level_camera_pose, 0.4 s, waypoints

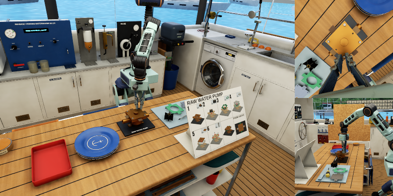R -21 631 989, 0 100 -1, -100 0 1, 13. Base. Camera 745, 2 50 87, 100 -5 0
R495658497500600499400500501013 B500500500

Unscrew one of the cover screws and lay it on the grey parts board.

R495658497500600500401500511013
